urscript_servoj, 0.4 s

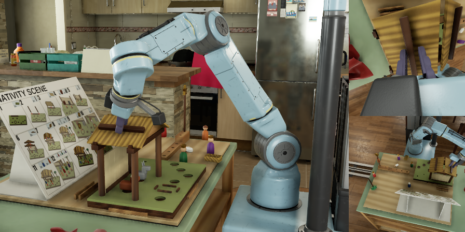R joints -24 30 49 87 -86 114 37, 412 351 209, 34 -40 -85, 1 -91 42, 22. Torso joints 481. Base. Camera 1 1237 446, 29 -93 -21, -95 -30 0
servoj([-0.4250, 0.5296, 0.8553, 1.5120, -1.5019, 1.9837, 0.6439])
rq_move(177)
set_torso([0.481])
set_base([0.000, 0.000, 0.0000])

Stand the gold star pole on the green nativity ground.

servoj([-0.4555, 0.5063, 0.8188, 1.4464, -1.5114, 2.0513, 0.5575])
